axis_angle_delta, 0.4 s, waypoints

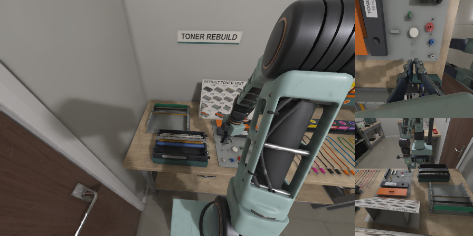R 414 -97 978, 0 1 -100, -96 -28 -1, 8. Base. Camera 2 142 1562, 71 6 -70, 8 -100 0

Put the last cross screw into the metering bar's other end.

position: -0.1 4.9 2.2; rotation: -0.01 0.01 1.00 31.0; gripper: 0.5
base: 0.0 0.0 0.0
